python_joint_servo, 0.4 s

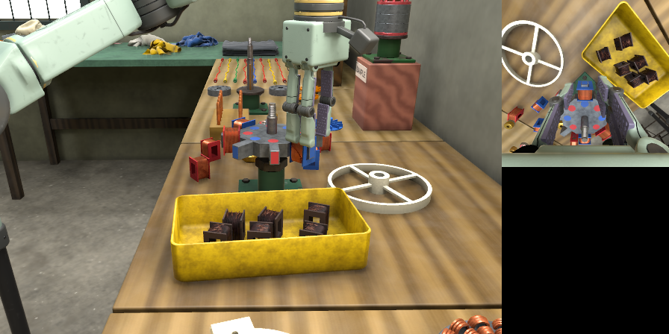R joints -59 110 78 94 68 100 -2, 720 74 138, 0 0 -100, -61 -79 0, 41. Torso joints 561. Base. Camera 708 -534 328, -12 92 -38, 99 12 -1
arm.servo_j([-1.038, 1.924, 1.359, 1.649, 1.192, 1.741, -0.026])
arm.gripper.move(0.041)
torso.move(0.561)
base.move(0.000, 0.000, 0.000)

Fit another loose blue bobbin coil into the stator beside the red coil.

arm.servo_j([-1.069, 1.951, 1.327, 1.526, 1.189, 1.816, 0.125])
arm.gripper.move(0.046)
